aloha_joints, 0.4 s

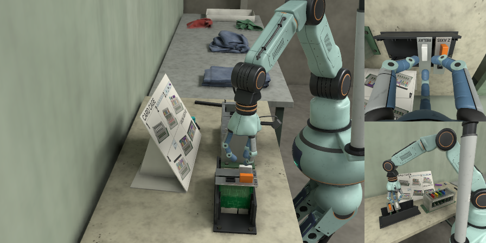R joints -54 27 89 -7 60 -3, 316 428 1036, 0 -1 -100, 51 86 0, 30, tips 0 -23 146, 20 11 146, -20 12 146. Torso joints 284. Base. Camera 408 1546 1668, 7 -90 -42, -100 -8 1
[-0.936, 0.476, 1.548, -0.123, 1.050, -0.045, 0.21, 0.000, -0.023, 0.146, 0.020, 0.011, 0.146, -0.020, 0.012, 0.146, 0.284, 0.000, 0.000, 0.000]

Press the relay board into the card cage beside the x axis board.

[-0.932, 0.493, 1.578, -0.126, 1.002, -0.042, 0.18, 0.000, -0.019, 0.145, 0.014, 0.008, 0.144, -0.014, 0.008, 0.144, 0.284, 0.000, 0.000, 0.000]
